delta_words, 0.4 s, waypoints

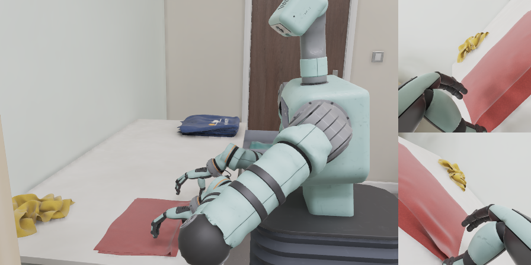R -36 519 1152, -30 95 5, -94 -30 16, 59, tips 13 3 104, 18 75 105, 3 75 105. L -79 518 880, -29 95 5, 94 30 -15, 59, tips 13 -3 104, 18 -75 105, 3 -75 105. Base. Camera 1359, 0 25 97, 100 0 0

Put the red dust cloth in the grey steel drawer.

R left 27 up 37 near 9 tipaway 2 ccw 13 tipright 7 open 1t500500500i500500500m500500500 L left 4 up 36 away 17 tipnear 4 cw 13 tipright 5 open 1t500500500i500500500m500499500 B500500500
